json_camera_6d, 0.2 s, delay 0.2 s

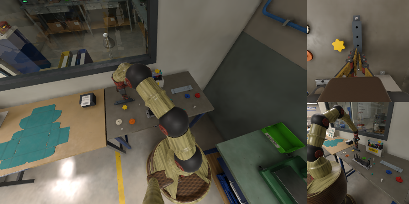R -272 -39 1006, 0 54 84, -27 -81 52, 4. Base. Camera 891, 0 -54 -84
{"arm": {"position": [-0.272, -0.039, 1.006], "rotation": [-0.962, 0.229, -0.148, -0.273, -0.810, 0.519], "gripper": 0.004}, "base": [0.000, 0.000, 0.000]}

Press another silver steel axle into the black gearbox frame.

{"arm": {"position": [-0.268, -0.070, 0.956], "rotation": [-0.962, 0.230, -0.147, -0.273, -0.809, 0.521], "gripper": 0.000}, "base": [0.000, 0.000, 0.000]}
